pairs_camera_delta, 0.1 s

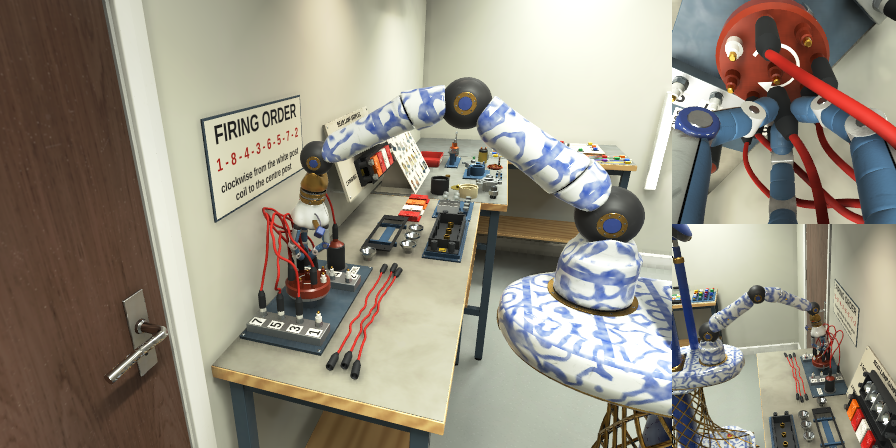R -75 72 1087, -13 86 49, -96 -23 15, 10, tips 0 -13 145, 12 7 145, -12 5 146. Base. Camera 623, -3 -93 -37

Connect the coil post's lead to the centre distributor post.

position x=-2 y=+0 z=-1 rotation rx=+0.1 ry=-0.4 rz=+0.0 grip=+17 thumb thumb_x=+0 thumb_y=+27 thumb_z=-18 index index_x=-34 index_y=-20 index_z=-31 middle middle_x=+35 middle_y=-18 middle_z=-31 | base forward=+0 left=+0 turn_left=+0.0
